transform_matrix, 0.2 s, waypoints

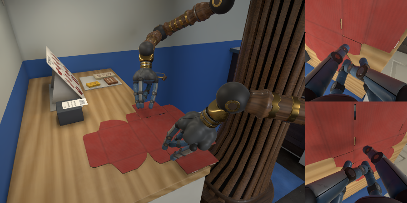R 595 -157 930, 26 47 -85, 68 54 50, 0, tips 0 27 161, 32 5 189, -1 35 190, -32 3 190. L 637 193 925, 25 -44 -86, -75 47 -46, 0, tips 0 -27 161, 32 -5 190, -1 -35 190, -27 0 189. Base. Camera 951 608 1382, -41 -79 -46, -89 46 1
right matrix: -0.688 0.678 0.258 0.595 0.704 0.536 0.466 -0.157 0.178 0.503 -0.846 0.930; gripper: 0.000; thumb: 0.000 0.027 0.161; index: 0.032 0.005 0.189; middle: -0.001 0.035 0.190; ring: -0.032 0.003 0.190
left matrix: -0.612 -0.751 0.248 0.637 -0.762 0.474 -0.441 0.193 0.213 -0.459 -0.863 0.925; gripper: 0.000; thumb: 0.000 -0.027 0.161; index: 0.032 -0.005 0.190; middle: -0.001 -0.035 0.190; ring: -0.027 0.000 0.189
base: 0.000 0.000 0.000

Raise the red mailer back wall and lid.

right matrix: -0.756 0.598 0.267 0.577 0.639 0.587 0.497 -0.105 0.141 0.546 -0.826 0.925; thumb: 0.000 0.028 0.160; index: 0.032 0.005 0.190; middle: -0.001 0.033 0.190
left matrix: -0.645 -0.718 0.261 0.651 -0.734 0.488 -0.472 0.198 0.211 -0.496 -0.842 0.927; thumb: 0.000 -0.029 0.159; middle: -0.001 -0.033 0.189; ring: -0.025 -0.003 0.188
